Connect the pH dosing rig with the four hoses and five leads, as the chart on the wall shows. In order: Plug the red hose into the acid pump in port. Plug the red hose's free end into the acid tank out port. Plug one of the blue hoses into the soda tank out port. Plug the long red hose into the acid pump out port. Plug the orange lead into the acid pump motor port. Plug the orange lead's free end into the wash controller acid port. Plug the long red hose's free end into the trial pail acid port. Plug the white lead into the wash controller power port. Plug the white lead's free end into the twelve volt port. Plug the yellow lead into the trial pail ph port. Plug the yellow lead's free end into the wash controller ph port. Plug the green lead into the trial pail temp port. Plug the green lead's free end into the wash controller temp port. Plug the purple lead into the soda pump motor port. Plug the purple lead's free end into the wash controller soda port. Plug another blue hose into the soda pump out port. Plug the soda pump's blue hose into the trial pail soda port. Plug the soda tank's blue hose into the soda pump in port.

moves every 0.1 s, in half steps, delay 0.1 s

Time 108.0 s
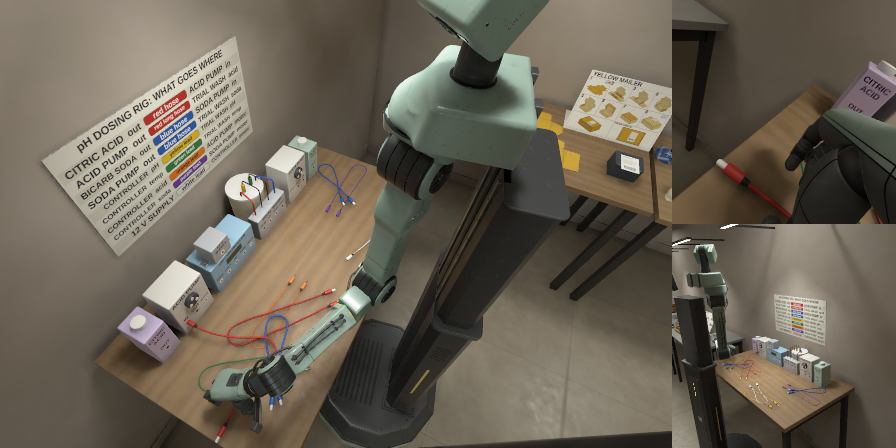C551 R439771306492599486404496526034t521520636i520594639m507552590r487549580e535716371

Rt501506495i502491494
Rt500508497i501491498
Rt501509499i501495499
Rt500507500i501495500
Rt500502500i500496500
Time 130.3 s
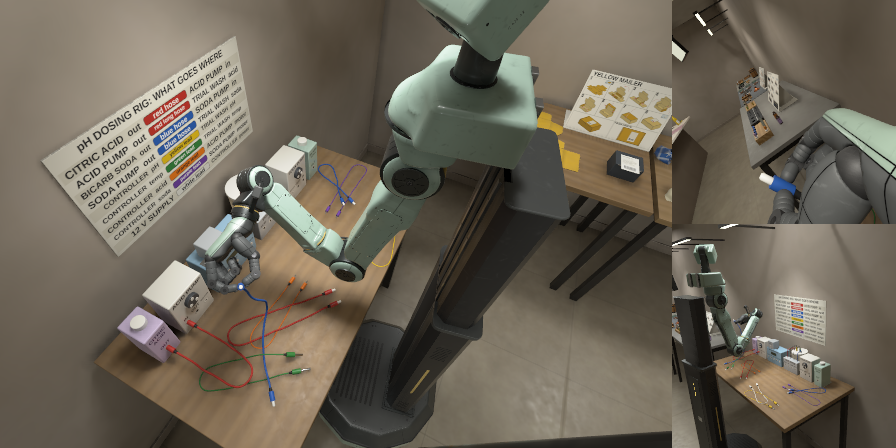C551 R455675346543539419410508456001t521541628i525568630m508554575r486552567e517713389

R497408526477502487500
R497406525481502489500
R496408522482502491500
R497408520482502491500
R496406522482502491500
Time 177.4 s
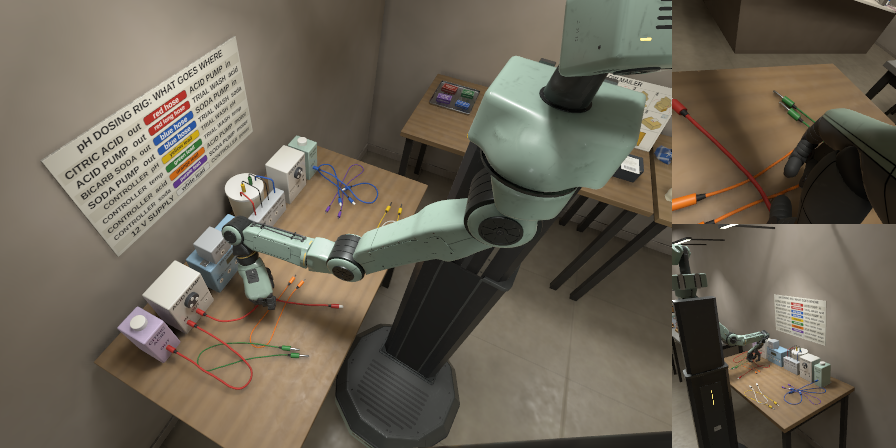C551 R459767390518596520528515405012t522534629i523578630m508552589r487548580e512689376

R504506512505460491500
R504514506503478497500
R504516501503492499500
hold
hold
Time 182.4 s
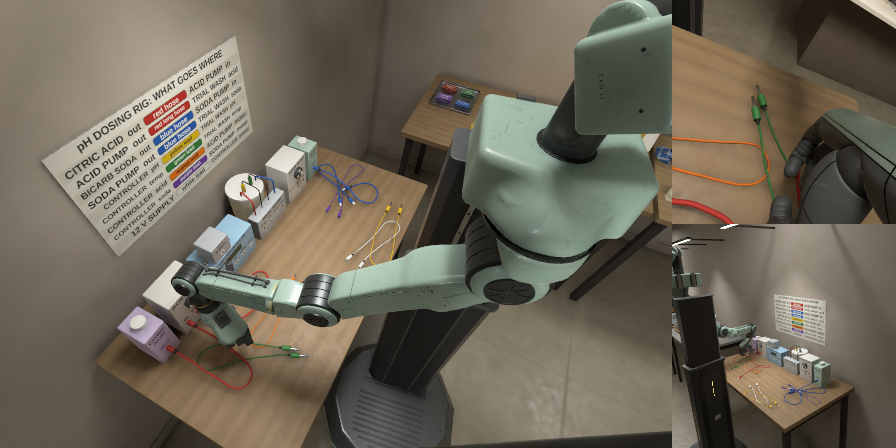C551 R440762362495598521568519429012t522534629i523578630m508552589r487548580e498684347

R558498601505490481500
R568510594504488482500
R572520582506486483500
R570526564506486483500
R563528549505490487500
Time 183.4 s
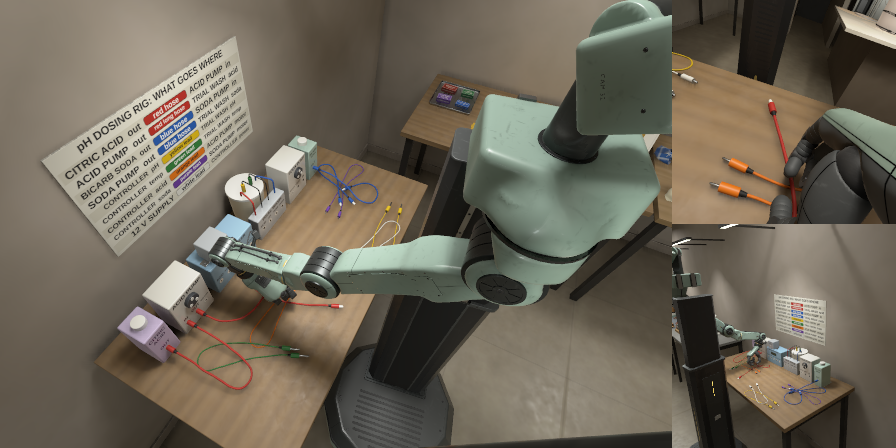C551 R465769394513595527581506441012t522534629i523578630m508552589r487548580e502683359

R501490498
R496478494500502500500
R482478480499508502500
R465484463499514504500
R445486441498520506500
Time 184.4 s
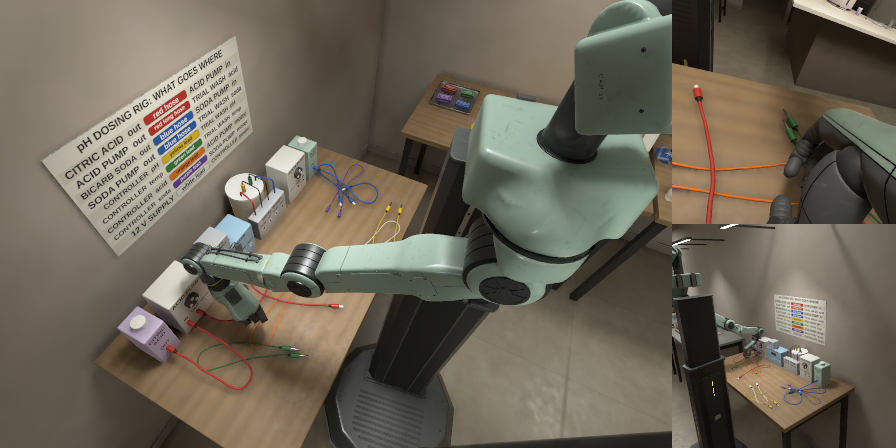C551 R445762368513597521560510420012t522534629i523578630m508552589r487548580e492675351

R486496418500514506500
R497498411500510506500
R504502403498508506500
R511502395499508504500
R521502386500506504500
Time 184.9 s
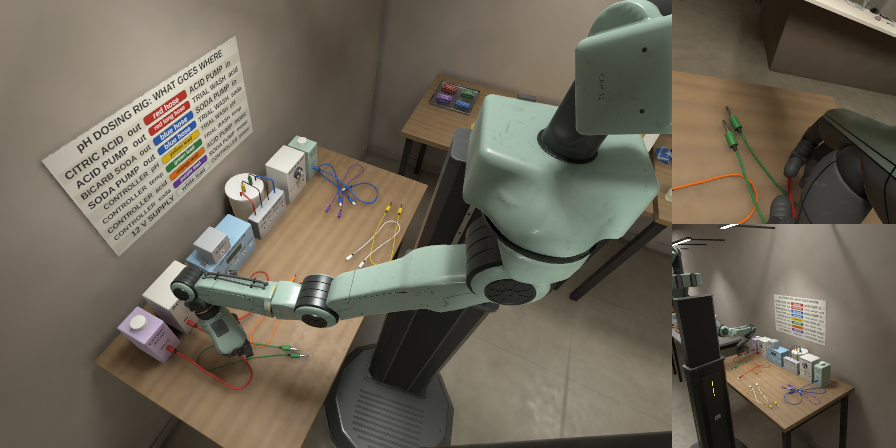C551 R443761346510598520551512415012t522534629i523578630m508552589r487548580e500687341

R528502385500504504500
R534504385501502503500
R538504386501502503500
R540504387
R543504390499500502500
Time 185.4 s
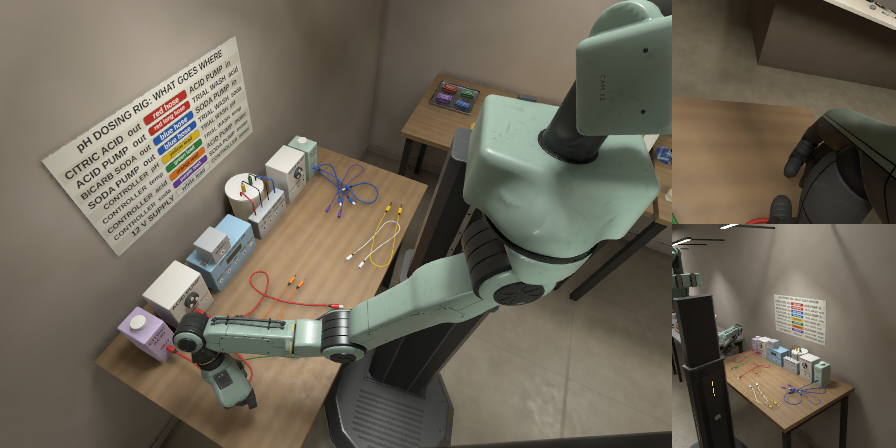C551 R452762311507597522547516413012t522534629i523578630m508552589r487548580e516701323

R547502392
R549502390500498500500
R553500392
R558500396501496498500
R563498400501494496500
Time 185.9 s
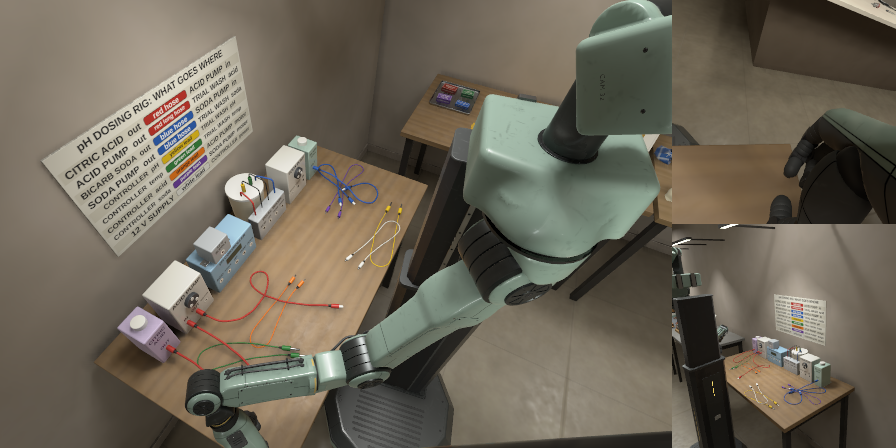C551 R464762284506597523548518414012t522534629i523578630m508552589r487548580e525706315

R570496404500494496500
R575494408500494494500
R580494412501492492500
R583492416501492492500
R575492425501492492500
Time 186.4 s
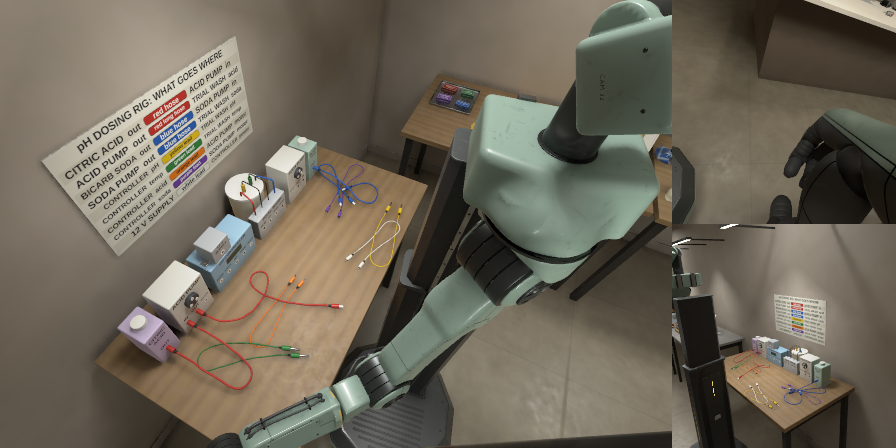C551 R487761256509596526555517418012t522534629i523578630m508552589r487548580e536709304

R561494440500492494500
R537498463500496496500
R513500488
hold
hold
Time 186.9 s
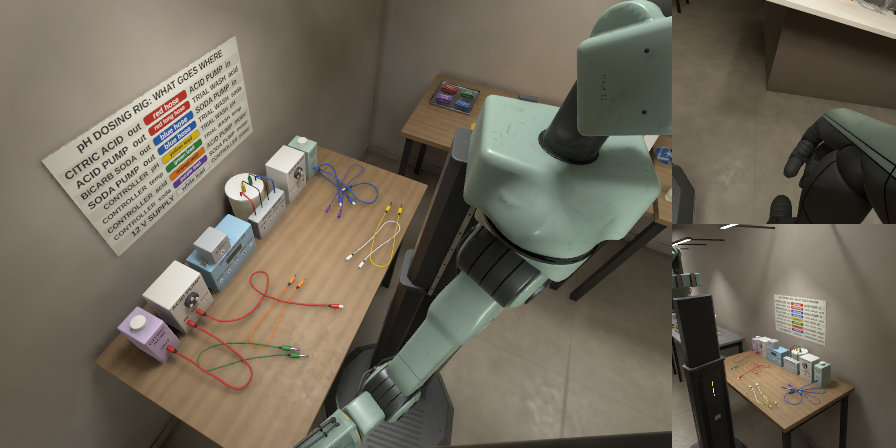C551 R498760245511595528559516421012t522534629i523578630m508552589r487548580e538709301

R499500502498500499500
R500500500 B500500497
B500500491
B499500482
B498500473
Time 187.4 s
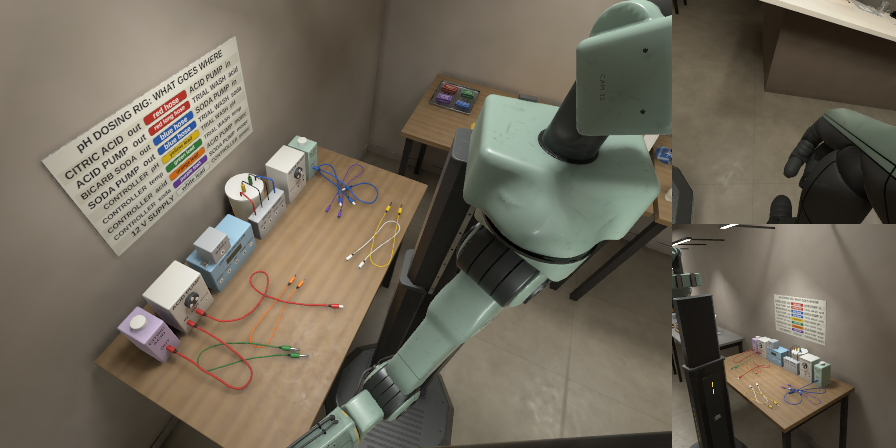C551 R497760246511596527558515420012t522534629i523578630m508552589r487548580e538709302

B498500465
R499500502 B498500458
R499500502 B498500452
B497500447
B497500442
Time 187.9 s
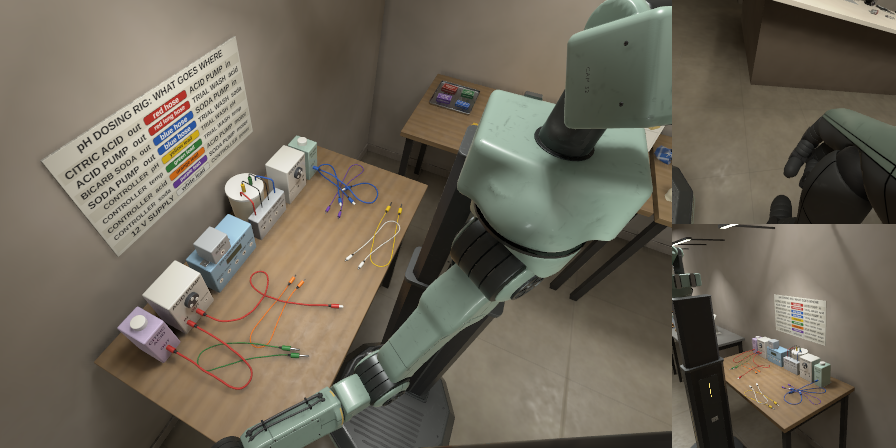C551 R484760259515596525546515413012t522534629i523578630m508552589r487548580e533709309

R499500502 B497500439
B497500436
B497500435
B497500436
B496500437
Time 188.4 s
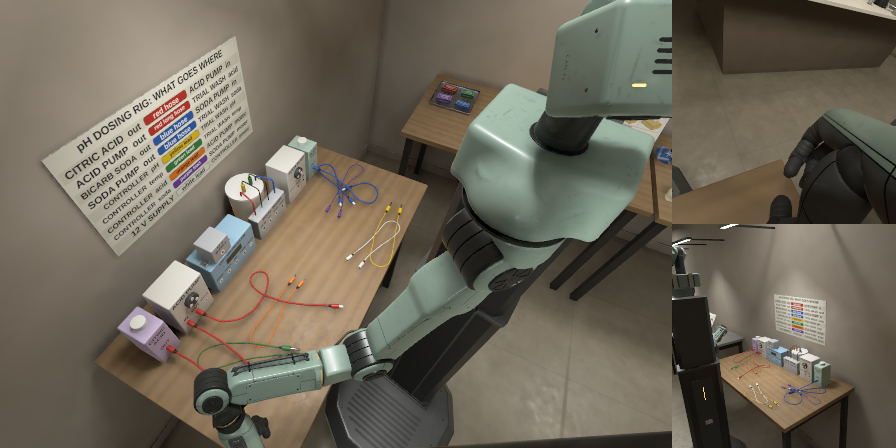C551 R467760285521596520524515404012t522534629i523578630m508552589r487548580e526709322

B496500439
B497500441
B497500446
B497500452
B498500458
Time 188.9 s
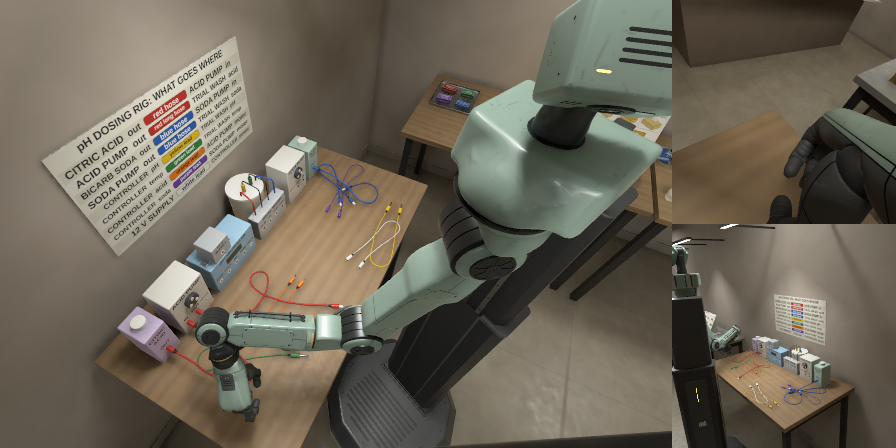C551 R457760314525596515502515401012t522534629i523578630m508552589r487548580e523709336

B499500465
R501500498 B499500472
B499500480
B499500489
R501498498 B498500497
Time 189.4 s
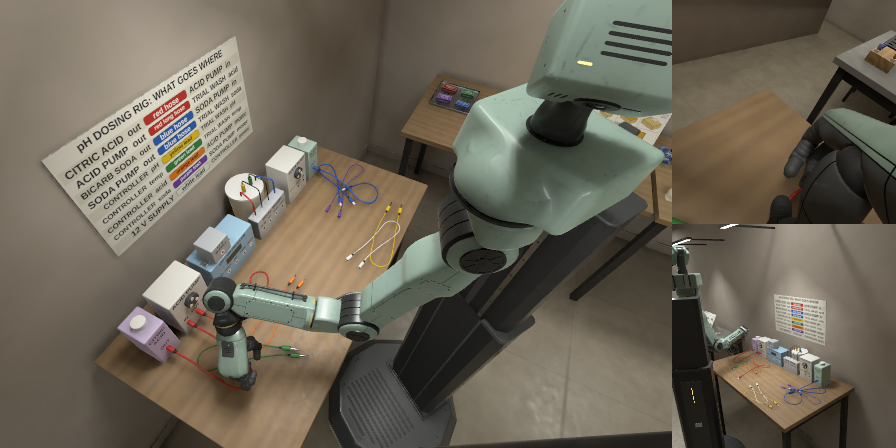C551 R455760330527596512489515402012t522534629i523578630m508552589r487548580e523709343

B493500500
R501500498 B485500501
B476500500
B467500500
B460500499
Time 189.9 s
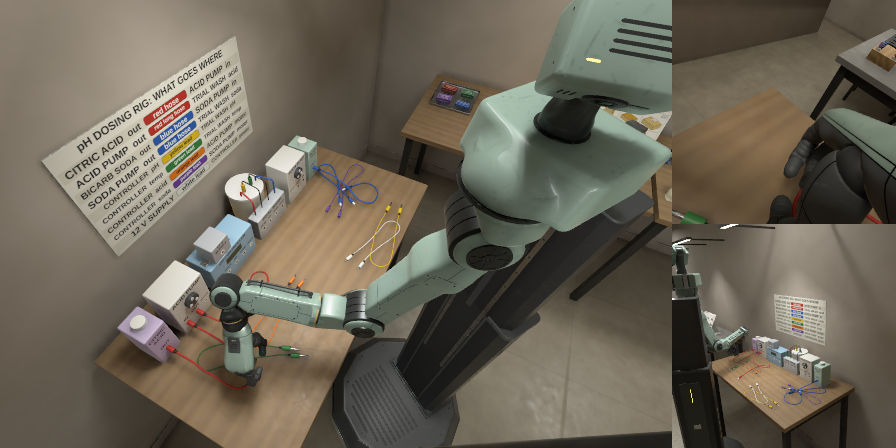C551 R460760332527596512489516402012t522534629i523578630m508552589r487548580e528709347

B454500499
B449500499
B445500500
B442500500
B440500500
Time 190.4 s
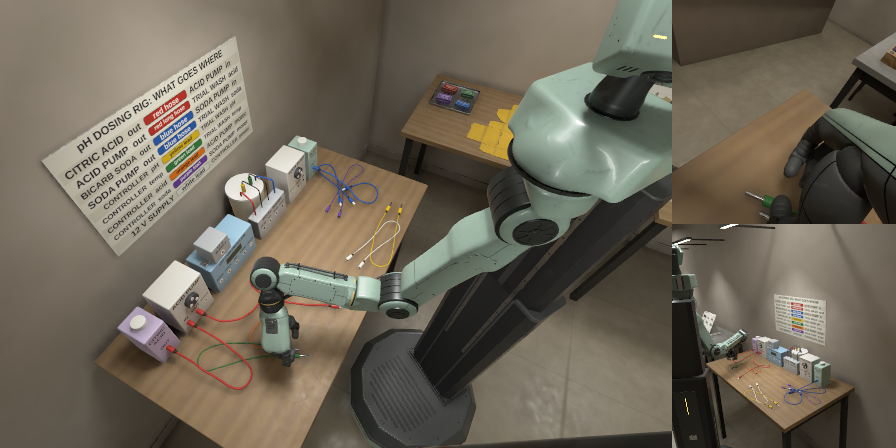C551 R483760346527596512489515402012t522534629i523578630m508552589r487548580e551709360

B440500500
B441500500
B443500500
B447500500
B453500500
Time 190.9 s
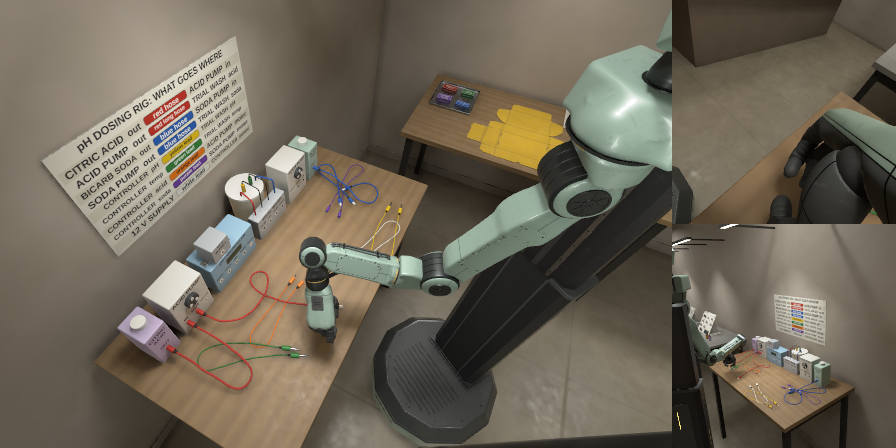C551 R512760362526596512489515402012t522534629i523578630m508552589r487548580e580709376

B459500500
B466500500
B474500500
B482500500
B491500500
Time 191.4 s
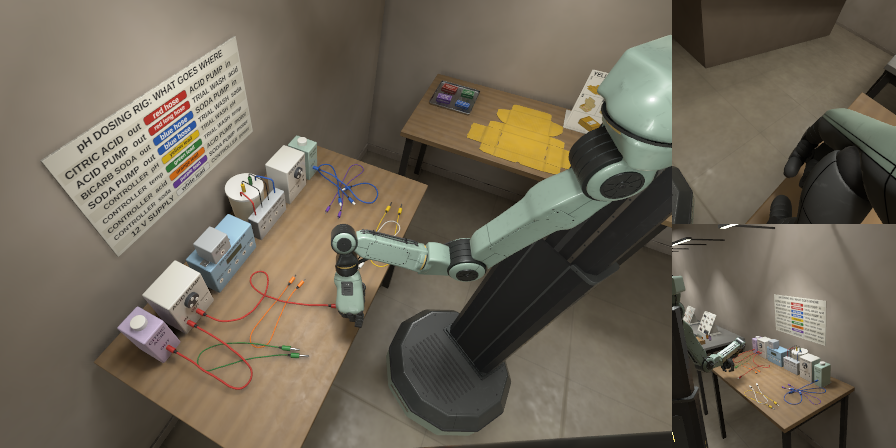C551 R531759372526596512489515402012t522534629i523578630m508552589r487548580e599709386

B498500499
B502500497
B503500493
B504500488
B505500483
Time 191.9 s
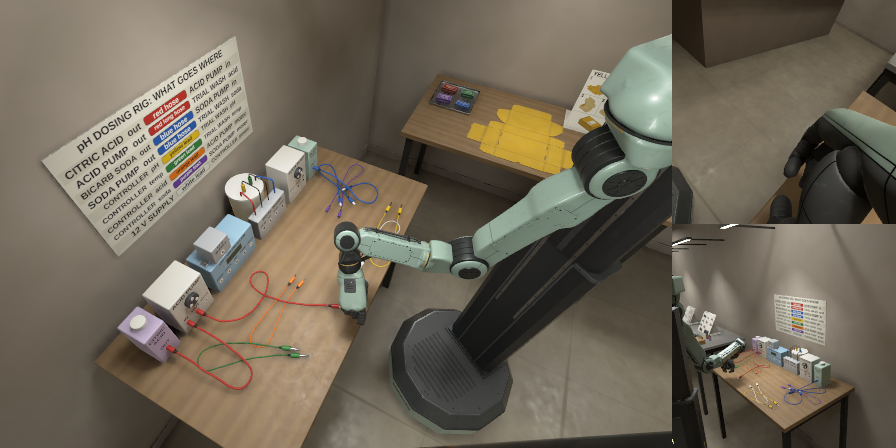C551 R532760374527596512487515402012t522534629i523578630m508552589r487548580e600709387

B507500479
B508500475
B509500472
B510500468
R501500503 B511500464
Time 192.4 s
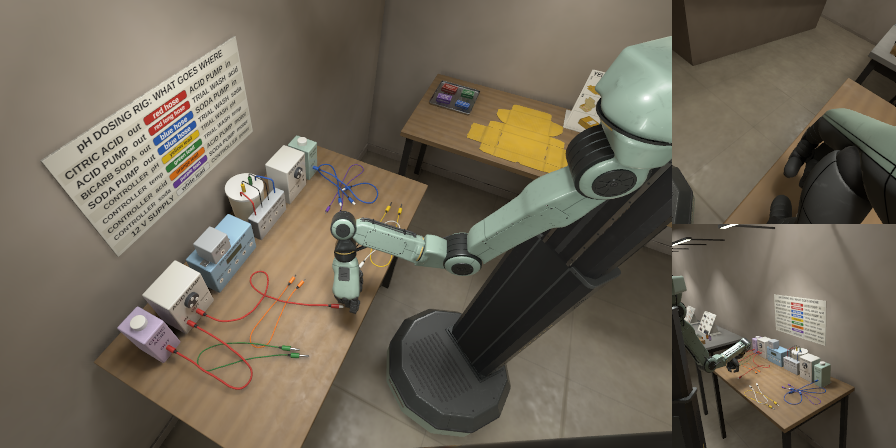C551 R527760384528596509479515403012t522534629i523578630m508552589r487548580e596709391

B512500460
B514500457
B515499454
R498500499 B515499450
B516499448
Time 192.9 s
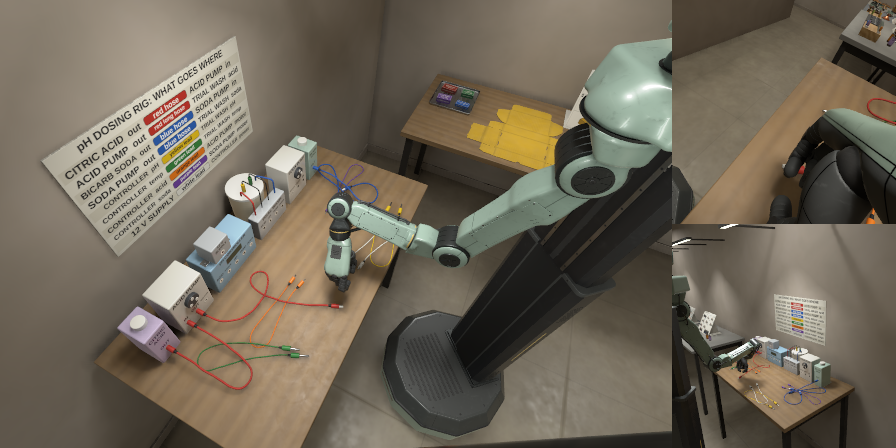C551 R521760402529596505464515408012t522534629i523578630m508552589r487548580e591709397

B517499446
B518499443
B519499441
B519499439
B520499437
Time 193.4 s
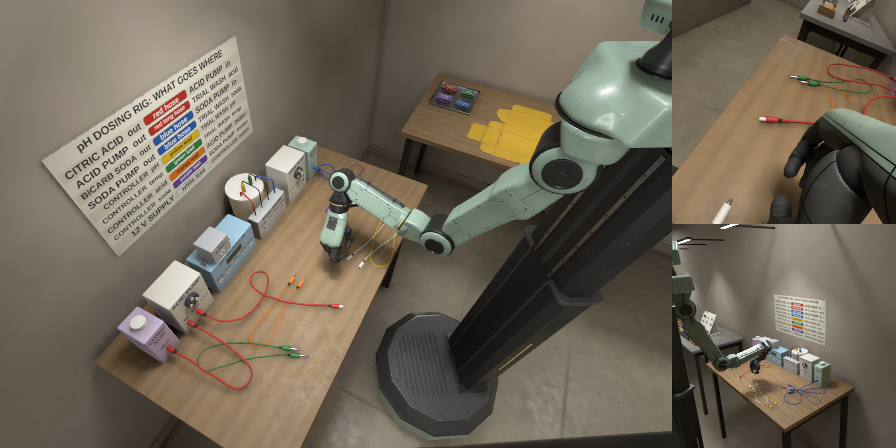C551 R518760427529596498445515418012t522534629i523578630m508552589r487548580e584709408

B521499434
R501500503 B521499433
B521499432
B521498431
B522498430
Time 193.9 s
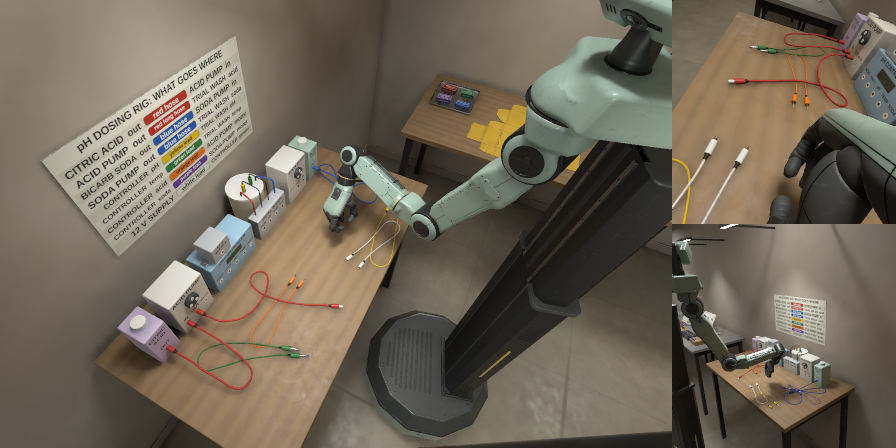C551 R520760457528596491426515434012t522534629i523578630m508552589r487548580e580709422

B522498431
B522498431
B522498431
B522498431
B521498432
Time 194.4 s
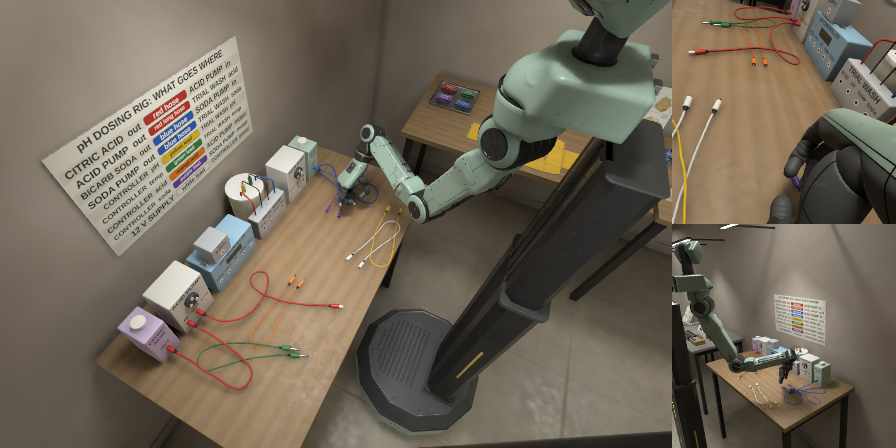C551 R532760488524596484411515457012t522534629i523578630m508552589r487548580e580709438

B521498433
B521498434
B521498435
B520498436
B519498439
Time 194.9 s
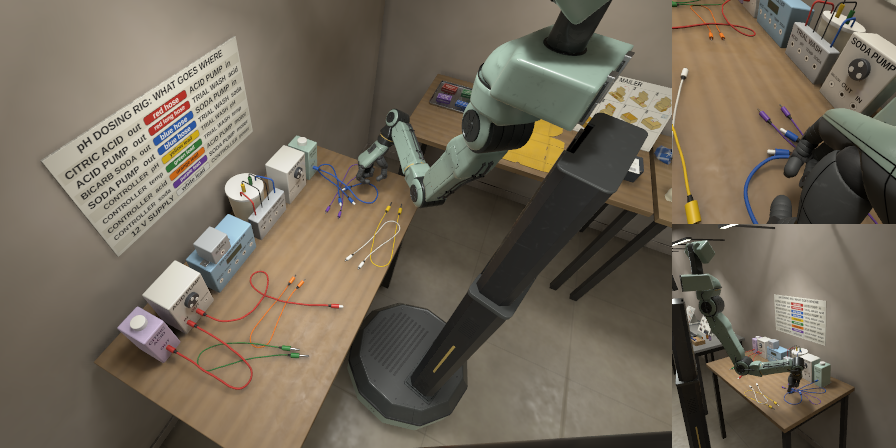C551 R553760515519596478402515484012t522534629i523578630m508552589r487548580e585709455

B519498441
B518498442
B517498444
R498500499 B517498447
B516499450
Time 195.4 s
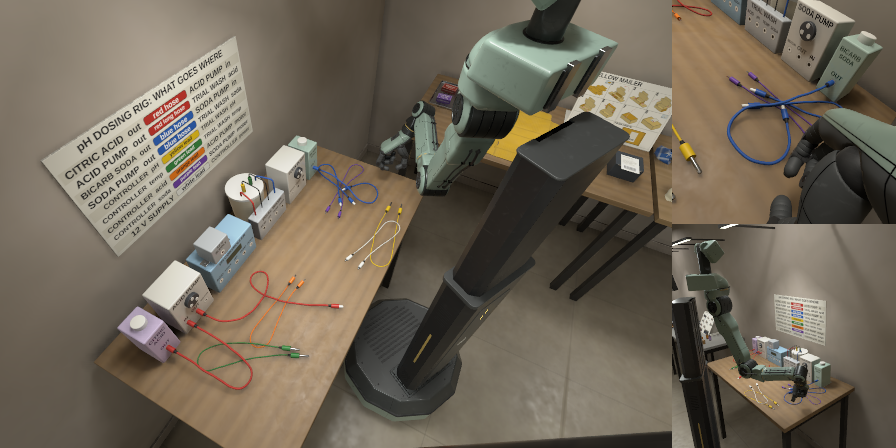C551 R574760532513596474401515507012t522534629i523578630m508552589r487548580e591709466

B515499453
B514499455
B513499458
B511499461
B510499464
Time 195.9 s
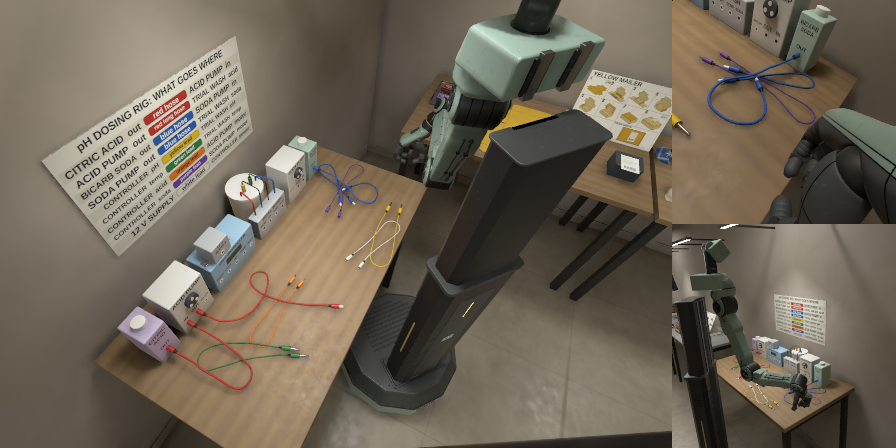C551 R592760541508596472404515524012t522534629i523578630m508552589r487548580e598709473

B510499468
B509499472
B507499476
R498500499 B505499480
B504499484
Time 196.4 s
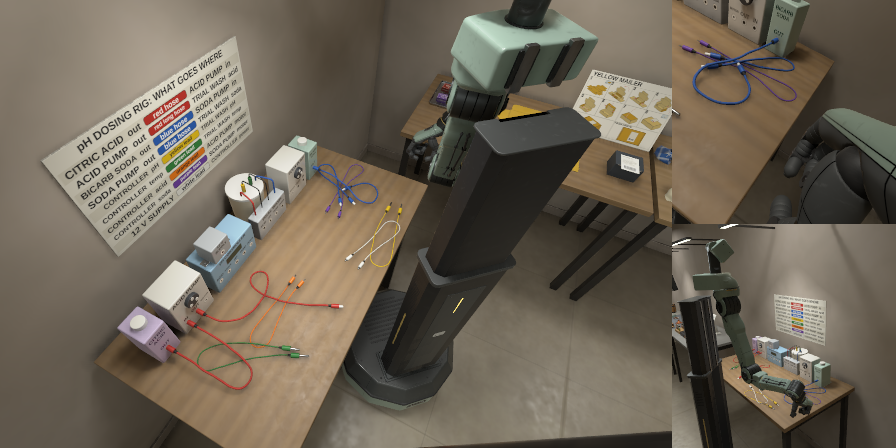C551 R604760545505596471407515534012t522534629i523578630m508552589r487548580e601709476

B503499487
B502499491
hold
hold
hold
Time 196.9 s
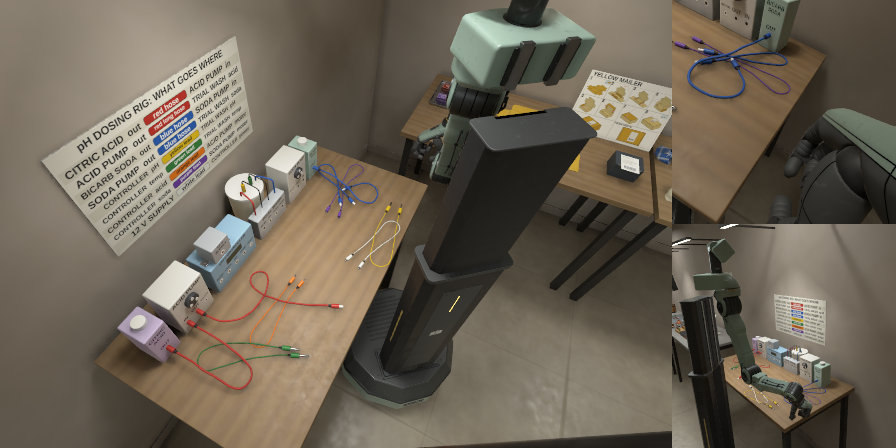C551 R608760546504596471408515537012t522534629i523578630m508552589r487548580e603709477

B500500500
B500500504
B500500513
B500500523
B500500533
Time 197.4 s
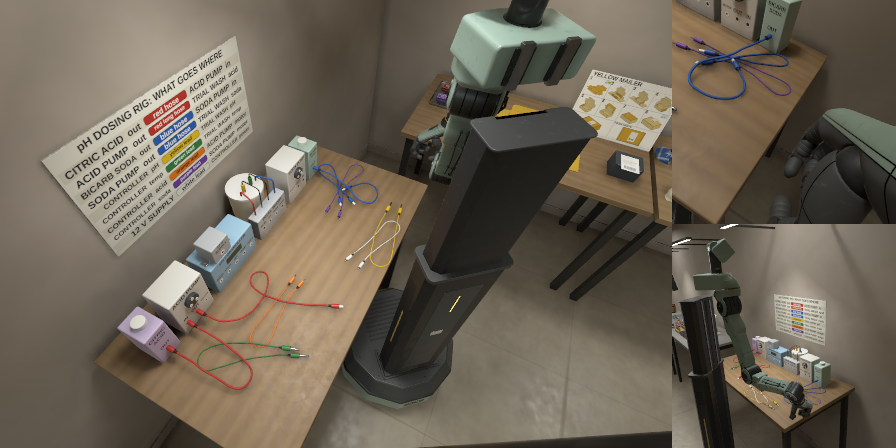C551 R606760546505596471408515536012t522534629i523578630m508552589r487548580e602709477

R496500499 B500500542
B500500550
B500500555
B501500559
B501500561
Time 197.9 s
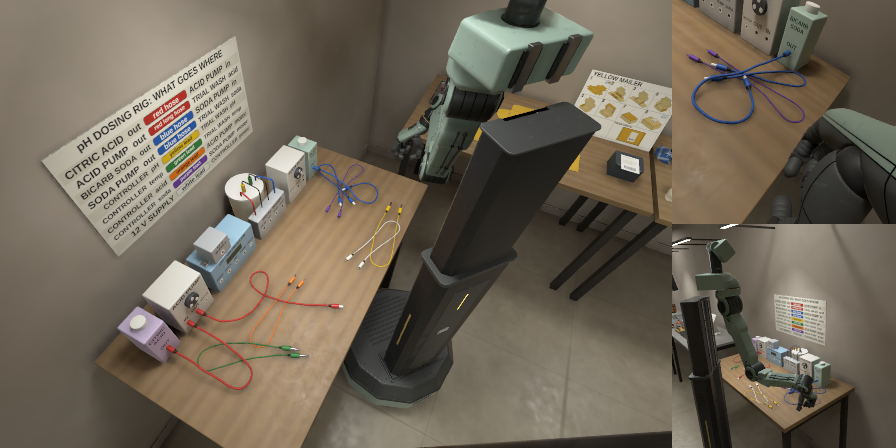C551 R584760547509596473403515520012t522534629i523578630m508552589r487548580e592709478

B500500562
B500500561
R500498500 B501500558
B501500553
B501500547
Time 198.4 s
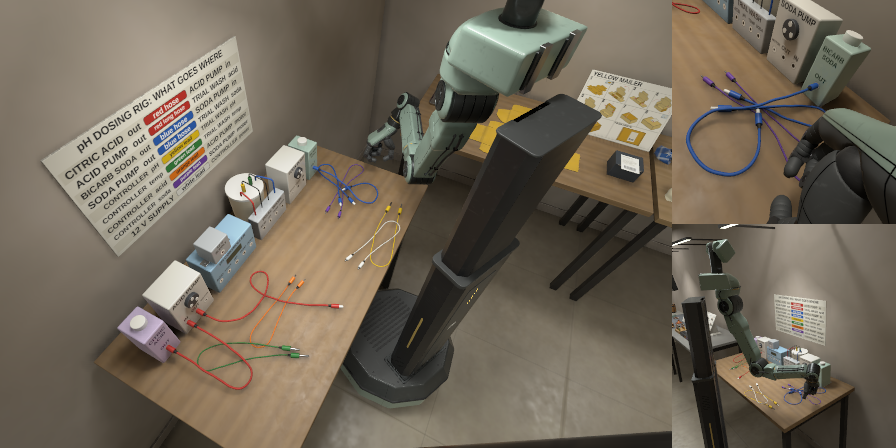C551 R553760541516596476401515495012t522534629i523578630m508552589r487548580e577709476

B501500540
B501500531
B500500521
R502500501 B500500510
R504500501 B498500506
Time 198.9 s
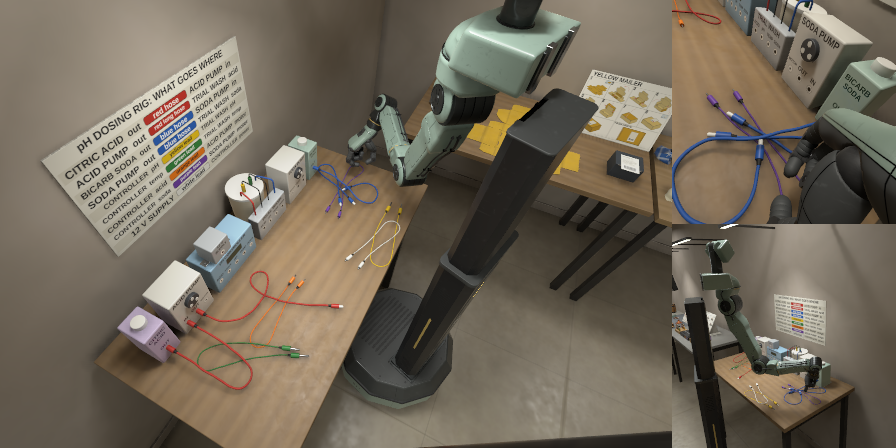C551 R538760535519596478403516483012t522534629i523578630m508552589r487548580e571709474

B493500512
B485499524
R500498496 B478499535
B472499542
B468499547
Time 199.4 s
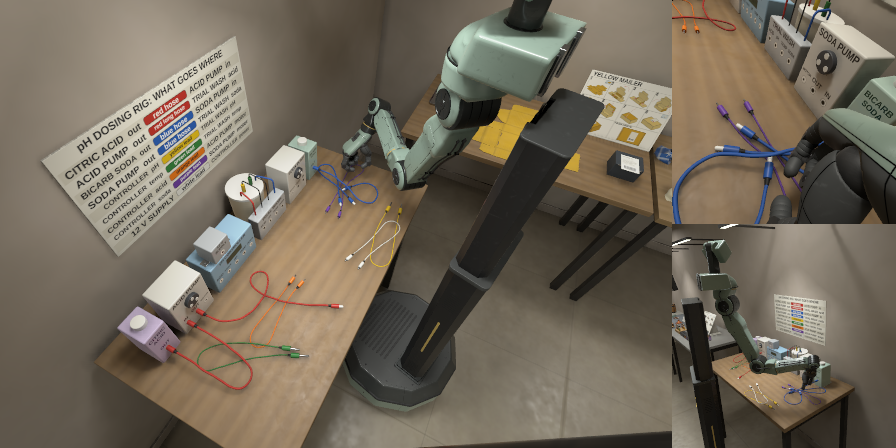C551 R532760524521596480405515473012t522534629i523578630m508552589r487548580e572709465

R501500498 B466499553
B467498555
B469498553
B472499547
B477499537
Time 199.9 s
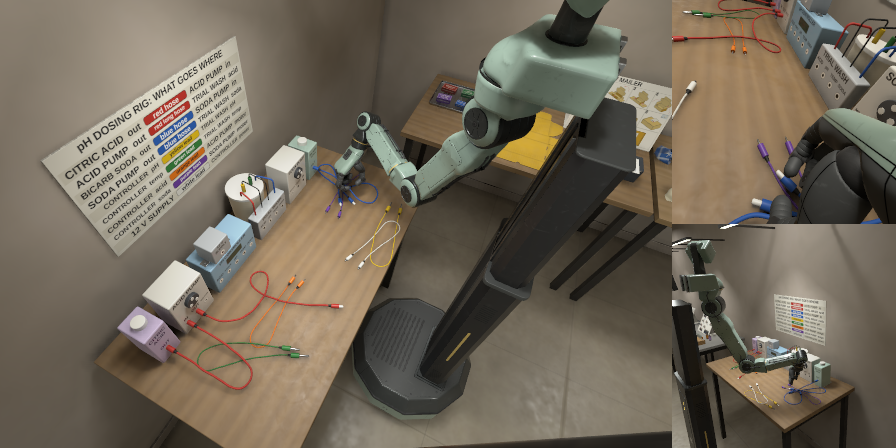C551 R527760498525596485413515454012t522534629i523578630m508552589r487548580e577709448

R501500503 B483499528
B490500516
R499502504
hold
hold
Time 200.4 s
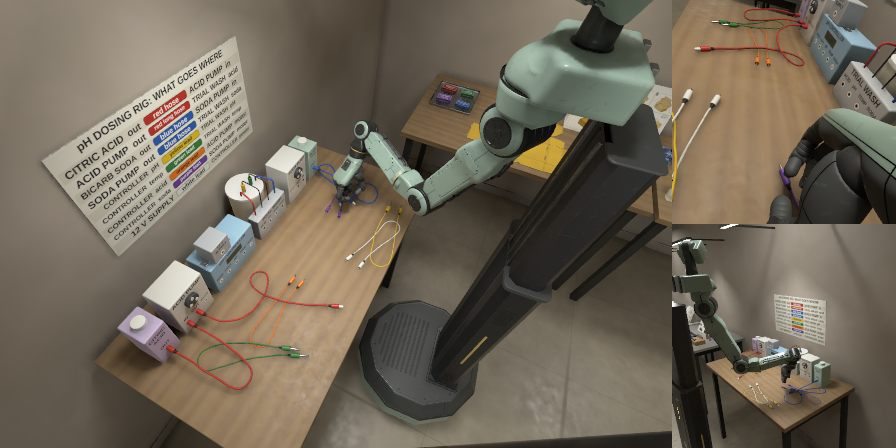C551 R527760489526596487416515448012t522534629i523578630m508552589r487548580e580709445

R500500500
hold
hold
hold
hold
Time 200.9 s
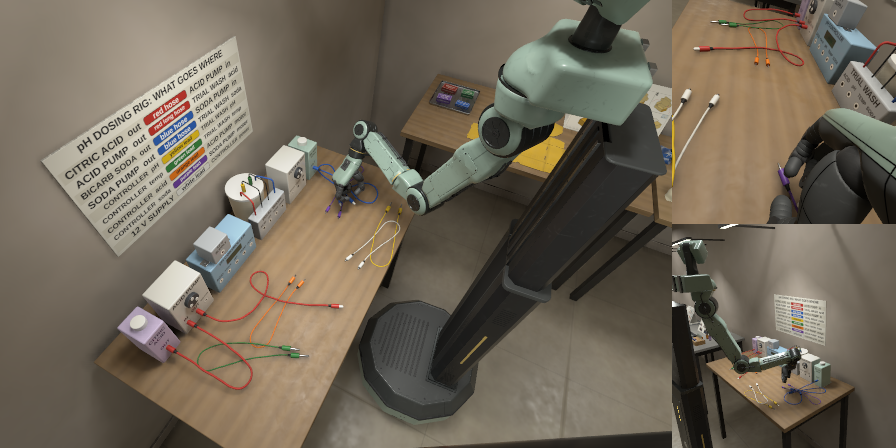C551 R527760489526596487416515448012t522534629i523578630m508552589r487548580e580709445

B500500498
B500500490
B500500477
R502500501 B500500464
B500500454
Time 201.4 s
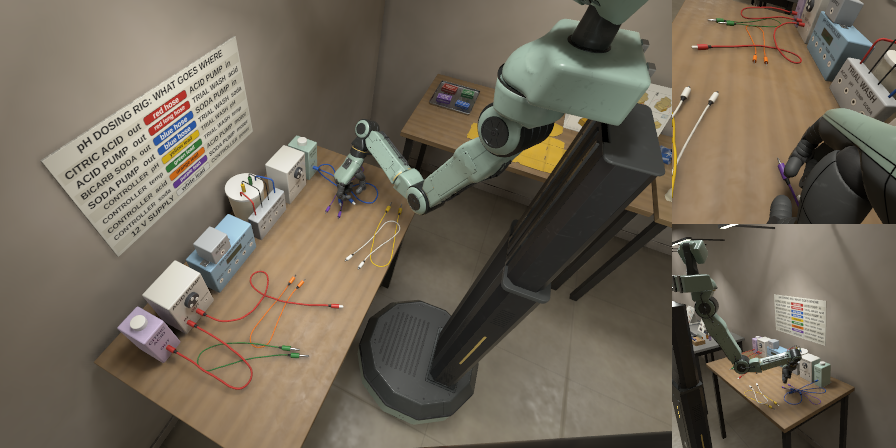C551 R529760492526596486415515450012t522534629i523578630m508552589r487548580e581709446

R501500503 B500500447
B500500443
B500500443
B500500447
B500500454
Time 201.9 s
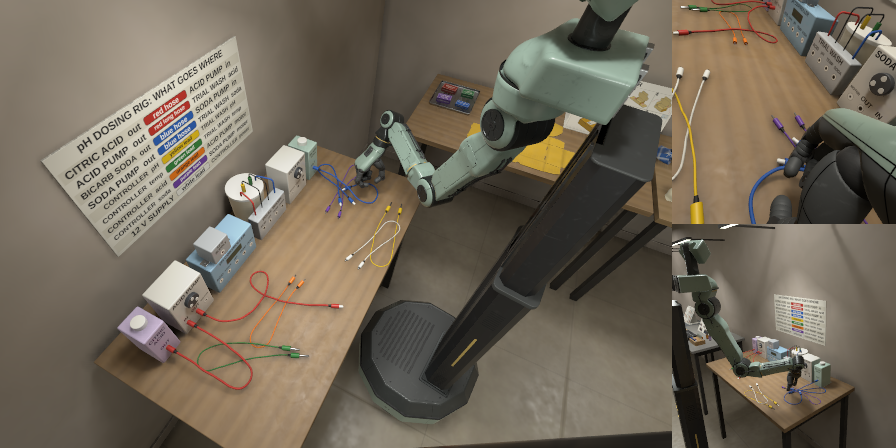C551 R551760510522596481406515470012t522534629i523578630m508552589r487548580e592709454

B499500463
B499500475
B500500488
R499500497
R496500499
